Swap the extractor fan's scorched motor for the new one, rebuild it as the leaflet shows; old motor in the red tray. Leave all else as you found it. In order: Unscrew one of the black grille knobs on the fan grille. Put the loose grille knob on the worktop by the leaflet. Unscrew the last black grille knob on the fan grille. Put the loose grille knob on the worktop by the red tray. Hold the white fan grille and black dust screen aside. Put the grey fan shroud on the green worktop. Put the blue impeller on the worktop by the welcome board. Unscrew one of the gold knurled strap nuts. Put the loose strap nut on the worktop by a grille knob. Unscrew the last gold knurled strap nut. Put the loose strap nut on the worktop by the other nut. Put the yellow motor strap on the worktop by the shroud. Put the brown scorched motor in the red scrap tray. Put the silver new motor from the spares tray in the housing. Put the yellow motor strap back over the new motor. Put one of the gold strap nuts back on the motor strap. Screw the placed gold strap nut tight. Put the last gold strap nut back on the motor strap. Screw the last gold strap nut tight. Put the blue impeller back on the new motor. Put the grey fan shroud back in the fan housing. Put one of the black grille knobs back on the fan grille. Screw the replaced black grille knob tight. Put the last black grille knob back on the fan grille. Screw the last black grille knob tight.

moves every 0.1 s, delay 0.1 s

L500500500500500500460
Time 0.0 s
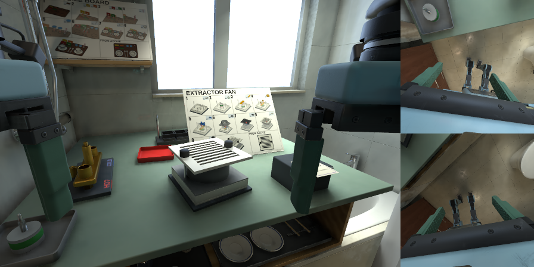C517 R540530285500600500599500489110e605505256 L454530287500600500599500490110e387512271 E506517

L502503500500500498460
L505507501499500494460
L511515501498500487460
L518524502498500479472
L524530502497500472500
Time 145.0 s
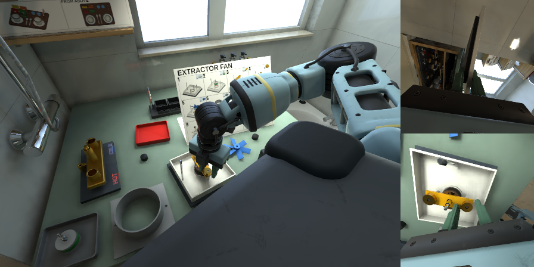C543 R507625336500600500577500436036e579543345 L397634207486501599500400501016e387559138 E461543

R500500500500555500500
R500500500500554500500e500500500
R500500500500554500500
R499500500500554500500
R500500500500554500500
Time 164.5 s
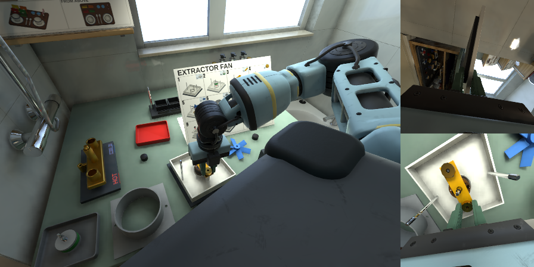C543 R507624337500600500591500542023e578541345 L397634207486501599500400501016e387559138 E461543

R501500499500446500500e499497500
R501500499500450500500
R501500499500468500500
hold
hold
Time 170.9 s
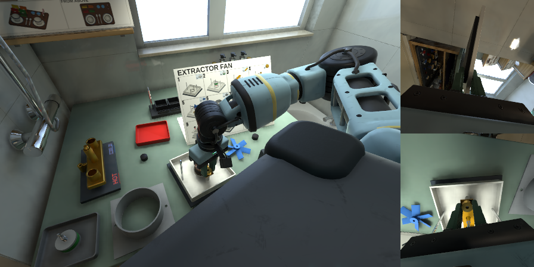C543 R507624337500600500429500429023e579545345 L396634207486500599500400500016e387559138 E461543

R500496500500448500500e500497500
R500496500500448500500e500497500
R500496500500448501500e500496500
R500497500500448501500e501496500
R500497500500447500500
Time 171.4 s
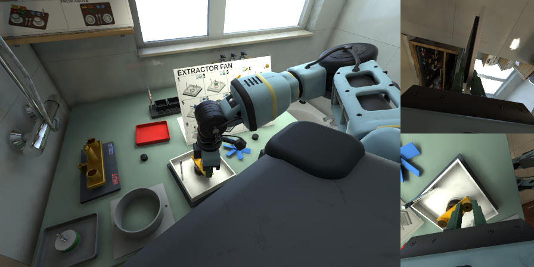C543 R507624336500600500518500402023e579543345 L397634207486501599500400501016e388559137 E461543

R500497500500447500500
R500497499500448500500
R500497499500448500500e500496500
R500497499500448500500
R500497499500448500500
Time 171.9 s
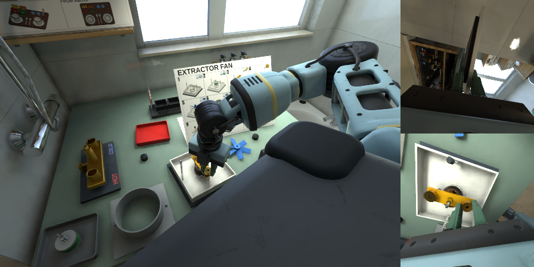C543 R507624336500600500591500459023e579543345 L397634207486501599500400501016e387559138 E461543

R500497499500447500500e500496500
R500497499500447500500
R500497499499447500500
R500497499499448500500e501496500
R501498500500448500500
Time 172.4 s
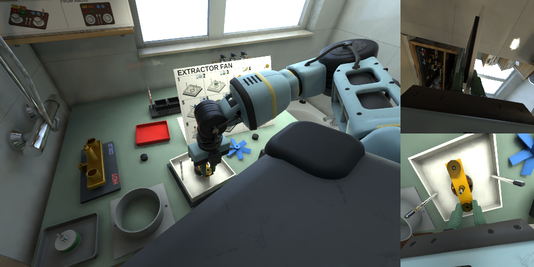C543 R507623336500600500585500553023e578542345 L397634207486501599500400501016e387559138 E461543

R501500500500449500500
R501500500500454500500e499497500
R500500500500474500500
R500500500500491500500
hold
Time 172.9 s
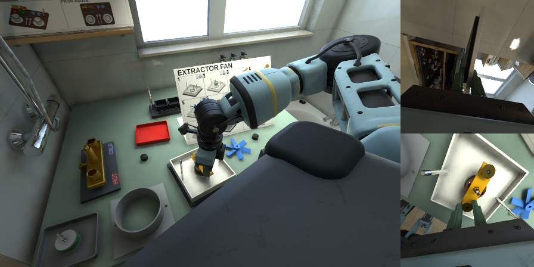C543 R507623337500600500529500596023e578540345 L397634207486501599500400501016e387559138 E461543

hold
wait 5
R500494500
R499487500500503500500
R497479502500516500500
R492474505500530500500
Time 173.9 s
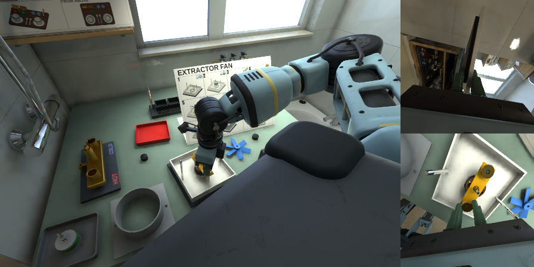C543 R507620336500600500531500595023e579539345 L397634207486501599500400501016e387559138 E461543

R482477512500540500500
R471485519500545500500e473489506
R462493524500546499500e462489508
R458498527500547500500e458494508
R457501527500547500500e457500507
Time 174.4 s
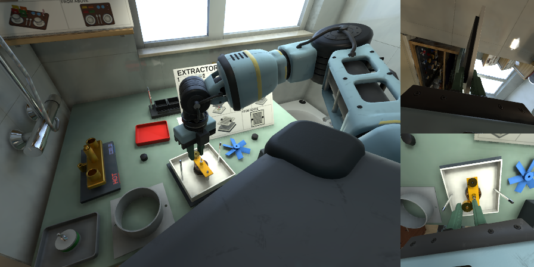C543 R495611345500600500586500551023e568535347 L396634207486500599500400500016e387559138 E461543

R457500528501547500500e457500504
R458500527501547501500e458500501
R460504525501547501500
R465510522501547500500
R471517519501547500500
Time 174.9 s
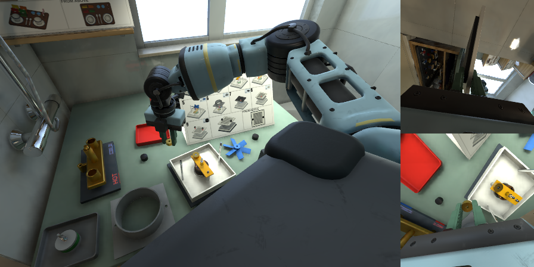C543 R472612358500600499594500466023e546535348 L397634207486501599500400501016e387559138 E461543

R479526514501546500500
R486533510501546500500e477516496
R492538506501542500500e483517497
R497539503500536501500e488518497
R500534500500521500500e493517498
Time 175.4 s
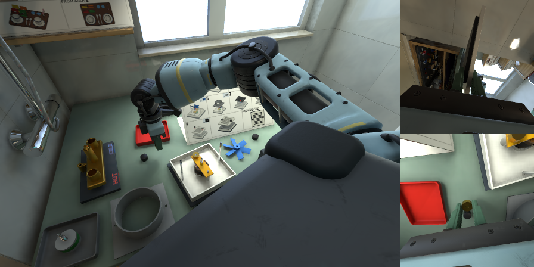C543 R461626365500600500537500407023e530543347 L397634207486501599500400500016e387559138 E461543

R500521501
R501517499
R500510500
R500506500
hold
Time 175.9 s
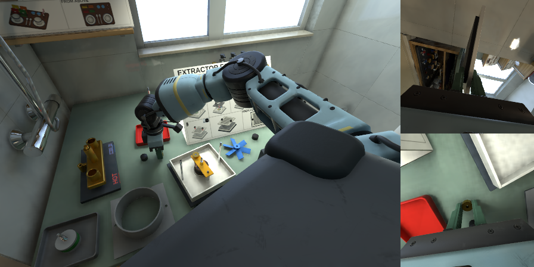C543 R461637366500600500519500402023e528549346 L397634207486500599500400500016e387559138 E461543

R501506500500500500500
hold
hold
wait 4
R501506500500500500513
hold
